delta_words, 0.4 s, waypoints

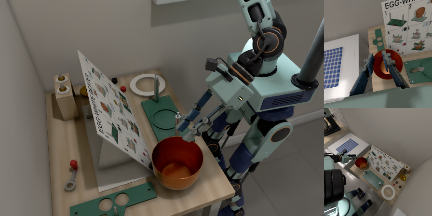R 65 512 457, -64 72 -28, -39 1 92, 28. Base. Camera 758, 0 69 72, 100 0 0

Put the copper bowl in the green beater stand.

R right 18 down 91 near 52 ccw 6 open 6
